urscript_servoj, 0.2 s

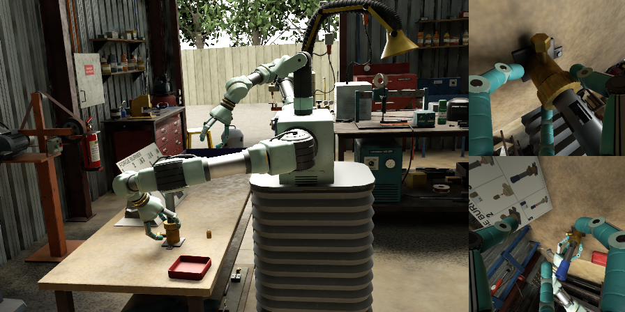R joints -15 124 34 138 -99 61 101, 413 -249 325, 52 17 -84, -62 75 -23, 81, tips 0 -49 147, 42 24 147, -42 24 147. L joints 86 24 -104 69 -77 87 -59, 512 62 68, -36 -45 -82, 42 -86 28, 67, tips 0 41 147, 36 -21 146, -36 -21 147. Torso joints 406. Base. Camera 22 1475 653, 16 -96 -22, -99 -15 -5
servoj([-0.2577, 2.1713, 0.5971, 2.4076, -1.7303, 1.0650, 1.7572]) # right
rq_move(110) # right
set_thumb([0.000, -0.049, 0.147]) # right
set_index([0.042, 0.024, 0.147]) # right
set_middle([-0.042, 0.024, 0.147]) # right
servoj([1.4986, 0.4204, -1.8122, 1.2101, -1.3409, 1.5175, -1.0309]) # left
rq_move(135) # left
set_thumb([0.000, 0.041, 0.147]) # left
set_index([0.036, -0.021, 0.146]) # left
set_middle([-0.036, -0.021, 0.147]) # left
set_torso([0.406])
set_base([0.000, 0.000, 0.0000])

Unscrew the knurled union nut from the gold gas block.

rq_move(108) # right
set_index([0.041, 0.025, 0.147]) # right
set_middle([-0.041, 0.025, 0.147]) # right
servoj([1.4959, 0.4305, -1.8076, 1.2235, -1.3396, 1.4985, -0.9971]) # left
rq_move(141) # left
set_thumb([0.000, 0.040, 0.146]) # left
set_index([0.034, -0.020, 0.146]) # left
set_middle([-0.034, -0.020, 0.146]) # left
set_base([0.000, 0.000, -0.0003])
